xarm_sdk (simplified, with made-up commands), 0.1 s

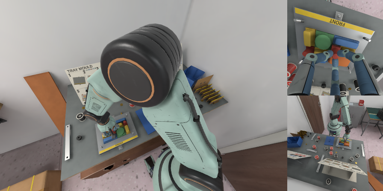R 310 277 906, 0 -1 -100, 29 96 -1, 13, tips 0 -14 146, 13 7 146, -13 8 146. Base. Head -25 52. Camera 41 178 1521, 56 -26 -79, -42 -91 0
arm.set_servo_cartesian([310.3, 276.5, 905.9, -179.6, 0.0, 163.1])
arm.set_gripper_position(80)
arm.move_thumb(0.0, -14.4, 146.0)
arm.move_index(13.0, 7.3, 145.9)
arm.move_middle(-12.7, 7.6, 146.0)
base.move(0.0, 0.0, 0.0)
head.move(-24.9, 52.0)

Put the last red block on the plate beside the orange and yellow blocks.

arm.set_servo_cartesian([310.4, 277.1, 900.8, -179.6, 0.0, 163.1])
arm.set_gripper_position(0)
arm.move_thumb(0.0, -5.7, 141.4)
arm.move_index(0.9, 0.9, 139.2)
arm.move_middle(-0.9, 1.0, 139.4)
base.move(0.0, 0.2, 0.0)
head.move(-25.0, 51.9)
